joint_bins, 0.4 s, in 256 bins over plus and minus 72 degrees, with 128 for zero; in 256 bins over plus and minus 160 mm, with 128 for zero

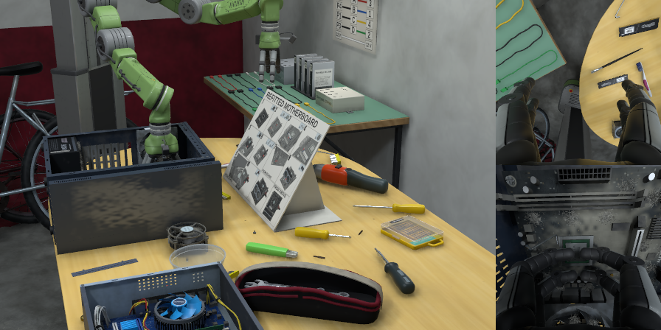R joints 32 15 18 44 153 91 -101, 464 -438 33, 0 0 -100, -74 -67 0, 6, tips 18 -12 130, 18 10 130, -18 10 130, -18 -10 130. L joints -5 0 54 51 131 133 -119, 542 154 235, 0 0 -100, 26 -97 0, 126, tips 18 74 147, 18 -74 147, -18 -74 147, -18 74 147. Torso joints 842. Base. Camera 1507 -2034 759, -41 85 -34, 90 43 -2

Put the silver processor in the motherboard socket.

128 128 128 128 128 127 129 11 128 128 129 128 131 130 128 132 130 128 124 130 128 128 128 128 128 128 128 255 128 128 128 128 128 128 128 128 128 128 128 128 128 128 128 128
